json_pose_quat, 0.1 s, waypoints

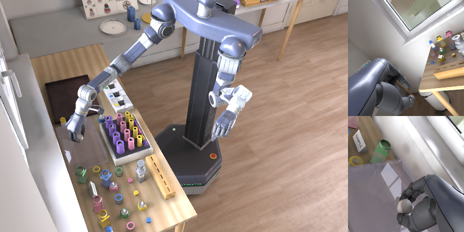R 701 -200 98, 0 1 -100, 99 15 0, 18, tips 14 28 124, 23 63 125, 6 60 124, -10 40 63, -21 39 57. L 345 348 237, 43 5 -90, -90 -9 -43, 7, tips 15 -31 125, 15 -63 126, 6 -43 74, -10 -40 66, -21 -39 60. Base. Camera 1263 762 1442, -55 -39 -74, -64 77 7
{"right": {"position": [0.701, -0.200, 0.098], "rotation": [0.003, -0.651, -0.759, -0.002], "gripper": 0.018, "thumb": [0.014, 0.028, 0.124], "index": [0.023, 0.063, 0.125], "middle": [0.006, 0.060, 0.124], "ring": [-0.010, 0.040, 0.063], "little": [-0.021, 0.039, 0.057]}, "left": {"position": [0.345, 0.348, 0.237], "rotation": [0.166, -0.722, 0.655, -0.148], "gripper": 0.007, "thumb": [0.015, -0.031, 0.125], "index": [0.015, -0.063, 0.126], "middle": [0.006, -0.043, 0.074], "ring": [-0.010, -0.040, 0.066], "little": [-0.021, -0.039, 0.060]}, "base": [0.000, 0.000, 0.000]}

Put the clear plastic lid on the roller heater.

{"right": {"position": [0.695, -0.192, 0.128], "rotation": [-0.001, -0.655, -0.756, -0.001], "gripper": 0.003, "thumb": [0.019, 0.059, 0.112], "index": [0.021, 0.046, 0.119], "middle": [0.005, 0.049, 0.119], "ring": [-0.010, 0.040, 0.061], "little": [-0.020, 0.039, 0.055]}, "left": {"position": [0.346, 0.347, 0.237], "rotation": [0.163, -0.718, 0.660, -0.151], "index": [0.015, -0.062, 0.125], "ring": [-0.010, -0.040, 0.065], "little": [-0.021, -0.039, 0.059]}, "base": [0.000, 0.001, 0.000]}
